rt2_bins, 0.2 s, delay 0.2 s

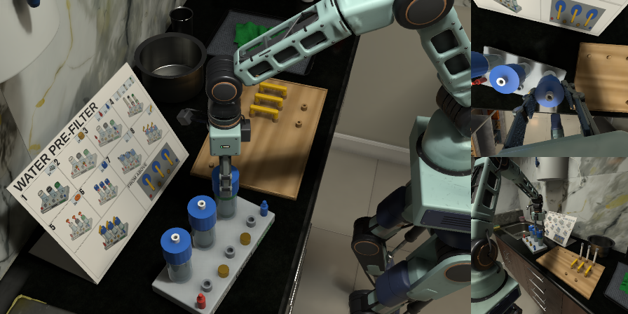R 519 156 164, 0 0 -100, 20 -98 0, 58. Base. Camera 370 883 1082, 11 -65 -75, -98 -17 0

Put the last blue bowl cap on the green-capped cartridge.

0 128 128 128 128 128 47 164 128 128 128
